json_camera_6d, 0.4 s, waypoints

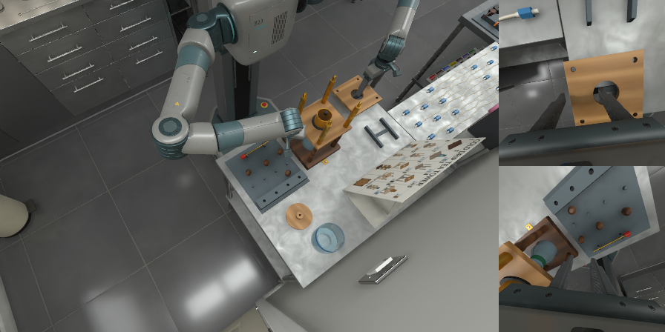R 127 -110 1079, 3 7 100, -99 -13 4, 42. L 559 -369 1330, -2 39 92, -83 50 -23, 82. Base. Camera 1901, 2 -39 -92
{"right": {"position": [0.127, -0.110, 1.079], "rotation": [-0.131, 0.989, -0.070, -0.991, -0.128, 0.039], "gripper": 0.042}, "left": {"position": [0.559, -0.369, 1.330], "rotation": [0.552, 0.771, -0.319, -0.834, 0.501, -0.231], "gripper": 0.082}, "base": [0.000, 0.000, 0.000]}

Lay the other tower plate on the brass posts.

{"right": {"position": [0.120, -0.076, 1.145], "rotation": [-0.183, 0.982, -0.050, -0.982, -0.180, 0.056], "gripper": 0.042}, "left": {"position": [0.559, -0.369, 1.330], "rotation": [0.552, 0.771, -0.319, -0.834, 0.501, -0.231], "gripper": 0.082}, "base": [0.000, 0.000, 0.000]}
